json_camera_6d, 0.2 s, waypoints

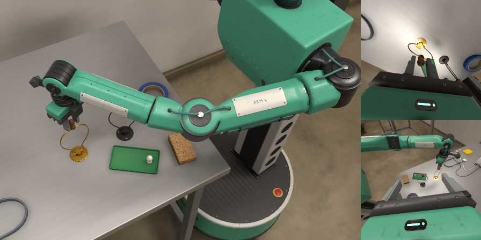R -162 -391 1252, 2 100 -9, -97 0 -24, 110. L -324 9 1290, -7 57 82, 56 -66 50, 28. Camera 1272, 7 -57 -82
{"right": {"position": [-0.162, -0.391, 1.252], "rotation": [0.235, -0.094, -0.968, -0.972, 0.000, -0.236], "gripper": 0.110}, "left": {"position": [-0.324, 0.009, 1.290], "rotation": [-0.828, -0.493, 0.269, 0.557, -0.661, 0.503], "gripper": 0.028}}

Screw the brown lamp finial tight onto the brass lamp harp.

{"right": {"position": [-0.162, -0.391, 1.252], "rotation": [0.236, -0.093, -0.967, -0.972, -0.001, -0.237], "gripper": 0.110}, "left": {"position": [-0.324, 0.008, 1.290], "rotation": [-0.668, -0.637, 0.385, 0.741, -0.521, 0.423], "gripper": 0.019}}
